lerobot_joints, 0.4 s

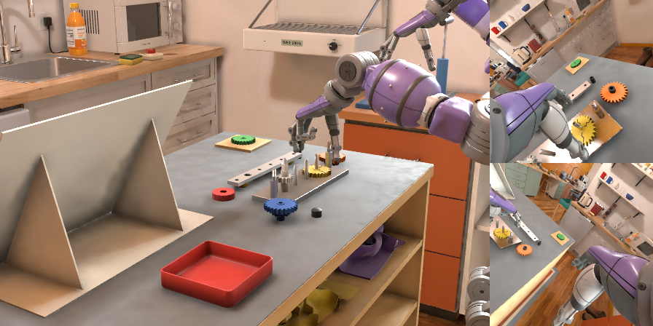R joints 156 17 -80 126 -87 99 -71, 353 38 215, 0 0 -100, 100 0 0, 96, tips 15 -12 123, 21 106 124, 4 106 125, -13 107 122. L joints 66 75 -20 109 82 -71 2, 505 346 68, 1 0 -100, -92 39 -1, 87, tips 15 5 125, 24 -98 125, 7 -98 126, -10 -40 66. Torso joints 352. Base. Camera 188 1698 489, 32 -90 -31, -94 -34 -1
{"right_j1.pos": 155.6, "right_j2.pos": 16.5, "right_j3.pos": -79.6, "right_j4.pos": 125.9, "right_j5.pos": -86.8, "right_j6.pos": 99.5, "right_j7.pos": -70.6, "right_grip.pos": 100, "right_thumb_x.pos": 14.9, "right_thumb_y.pos": -12.0, "right_thumb_z.pos": 123.1, "right_index_x.pos": 21.1, "right_index_y.pos": 105.6, "right_index_z.pos": 124.2, "right_middle_x.pos": 3.9, "right_middle_y.pos": 106.3, "right_middle_z.pos": 125.3, "right_ring_x.pos": -12.5, "right_ring_y.pos": 106.7, "right_ring_z.pos": 121.6, "left_j1.pos": 65.9, "left_j2.pos": 75.1, "left_j3.pos": -20.0, "left_j4.pos": 109.4, "left_j5.pos": 81.6, "left_j6.pos": -70.7, "left_j7.pos": 2.4, "left_grip.pos": 91, "left_thumb_x.pos": 15.1, "left_thumb_y.pos": 4.6, "left_thumb_z.pos": 124.7, "left_index_x.pos": 23.6, "left_index_y.pos": -97.7, "left_index_z.pos": 125.4, "left_middle_x.pos": 6.7, "left_middle_y.pos": -97.9, "left_middle_z.pos": 125.5, "left_ring_x.pos": -9.8, "left_ring_y.pos": -40.1, "left_ring_z.pos": 65.6, "t1.pos": 352.5, "forward.pos": 0.0, "left.pos": 0.0, "turn_left.pos": 0.0}

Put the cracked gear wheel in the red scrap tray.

{"right_j1.pos": 155.6, "right_j2.pos": 16.5, "right_j3.pos": -79.6, "right_j4.pos": 125.9, "right_j5.pos": -86.8, "right_j6.pos": 99.5, "right_j7.pos": -70.6, "right_grip.pos": 100, "right_thumb_x.pos": 14.9, "right_thumb_y.pos": -12.0, "right_thumb_z.pos": 123.1, "right_index_x.pos": 21.1, "right_index_y.pos": 105.6, "right_index_z.pos": 124.2, "right_middle_x.pos": 3.9, "right_middle_y.pos": 106.3, "right_middle_z.pos": 125.3, "right_ring_x.pos": -12.6, "right_ring_y.pos": 106.7, "right_ring_z.pos": 121.6, "left_j1.pos": 64.6, "left_j2.pos": 75.3, "left_j3.pos": -20.1, "left_j4.pos": 109.5, "left_j5.pos": 81.2, "left_j6.pos": -69.3, "left_j7.pos": 2.3, "left_grip.pos": 86, "left_thumb_x.pos": 15.1, "left_thumb_y.pos": 0.6, "left_thumb_z.pos": 124.7, "left_index_x.pos": 23.6, "left_index_y.pos": -92.7, "left_index_z.pos": 125.4, "left_middle_x.pos": 6.7, "left_middle_y.pos": -93.9, "left_middle_z.pos": 125.5, "left_ring_x.pos": -9.9, "left_ring_y.pos": -40.4, "left_ring_z.pos": 65.3, "t1.pos": 352.5, "forward.pos": 0.1, "left.pos": 0.0, "turn_left.pos": 0.0}
